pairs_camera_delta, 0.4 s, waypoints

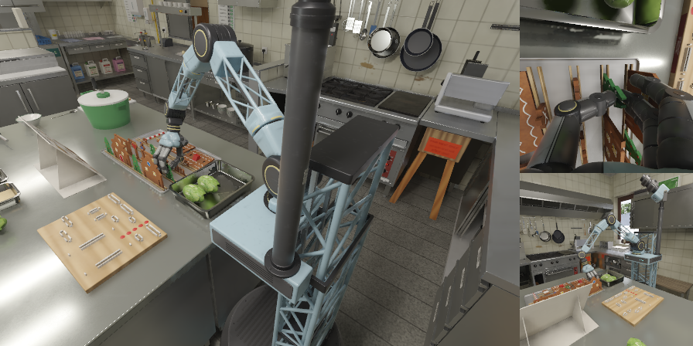R -434 -28 1292, -12 97 21, -62 9 -78, 2, tips 0 4 166, 30 48 179, 0 29 179, -30 48 179. Base. Camera 794, 3 -82 -57

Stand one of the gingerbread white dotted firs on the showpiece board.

position x=+0 y=-4 z=-3 grip=-2 thumb thumb_x=+0 thumb_y=-2 thumb_z=+3 index index_x=+0 index_y=+0 index_z=+0 middle middle_x=+0 middle_y=-10 middle_z=-3 ring ring_x=+0 ring_y=+0 ring_z=+0 | base forward=+0 left=+0 turn_left=+0.0
